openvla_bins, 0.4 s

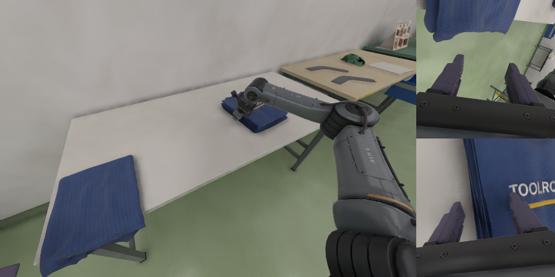R 186 -145 812, 8 4 100, 71 -70 -2, 70. L -428 306 296, 70 16 70, 54 -76 -36, 65. Base. Head -43 46. Camera 1333, 0 -70 -72

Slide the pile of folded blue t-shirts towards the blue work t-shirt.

110 145 111 126 130 129 186 128 128 128 128 128 128 176 128 128 128 128 128
